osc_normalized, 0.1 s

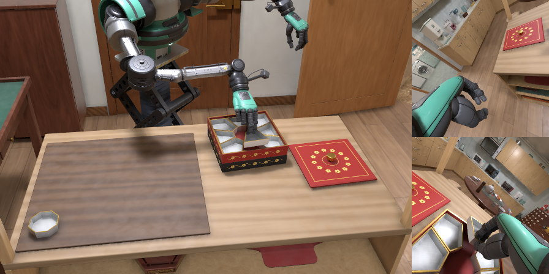R 623 -184 115, 22 -17 -96, 74 -61 28, 0, tips 15 40 124, 23 53 126, 6 54 125, -10 43 56, -22 41 51. L 508 310 220, 0 1 -100, -100 0 0, 13, tips 15 -33 124, 24 -60 125, 7 -61 125, -10 -40 66, -22 -39 60. Base. Camera 1262 -1233 965, -51 63 -59, 78 62 0

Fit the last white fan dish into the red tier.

[0.001, 0.002, -0.004, -0.011, -0.008, -0.007, 1.00, 0.000, 0.000, 0.000, 0.000, 0.000, 0.000, 0.000, 0.000, 0.000, 0.000, 0.000, 0.000, 0.000, 0.000, 0.000, 0.000, 0.000, 0.000, 0.000, 0.000, 0.000, 0.74, 0.000, 0.000, 0.000, 0.000, 0.000, 0.000, 0.000, 0.000, 0.000, 0.000, 0.000, 0.000, 0.000, 0.000, 0.000, 0.000, 0.000, 0.000]
